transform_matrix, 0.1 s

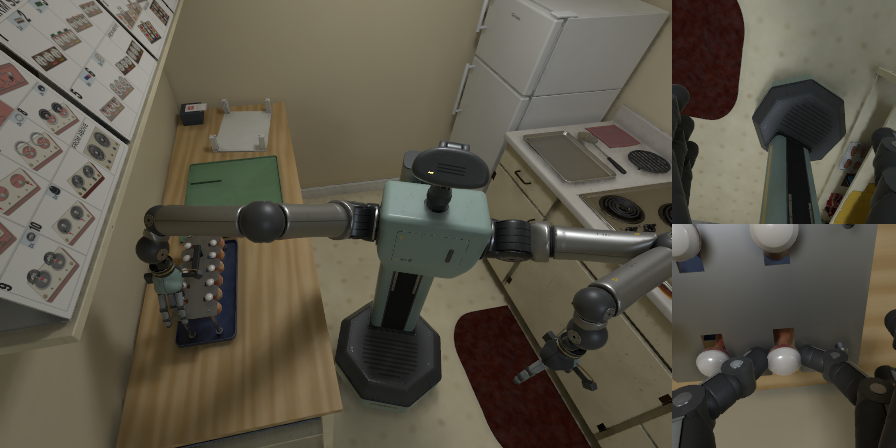R 341 -710 171, 3 0 -100, 94 33 3, 18, tips 0 -19 144, 23 77 145, 0 17 146, -23 78 145. L 355 340 131, 0 0 -100, 48 -88 -1, 126, tips 0 76 145, 23 -74 147, 0 -74 147, -23 -74 147. Base. Camera 803 -170 1106, -67 -10 -74, -17 99 1
right matrix: -0.333 0.942 0.031 0.341 0.943 0.333 -0.004 -0.710 -0.014 0.027 -1.000 0.171; gripper: 0.018; thumb: 0.000 -0.019 0.144; index: 0.023 0.077 0.145; middle: 0.000 0.017 0.146; ring: -0.023 0.078 0.145
left matrix: 0.876 0.482 -0.003 0.355 0.482 -0.876 0.005 0.340 0.000 -0.006 -1.000 0.131; gripper: 0.126; thumb: 0.000 0.076 0.145; index: 0.023 -0.074 0.147; middle: 0.000 -0.074 0.147; ring: -0.023 -0.074 0.147
base: 0.000 0.000 0.000

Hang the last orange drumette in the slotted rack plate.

right matrix: -0.332 0.943 0.030 0.341 0.943 0.333 -0.002 -0.710 -0.012 0.027 -1.000 0.171; gripper: 0.004; thumb: 0.000 -0.013 0.142; middle: 0.000 0.009 0.144
left matrix: 0.876 0.482 -0.002 0.355 0.482 -0.876 0.005 0.340 0.001 -0.006 -1.000 0.131
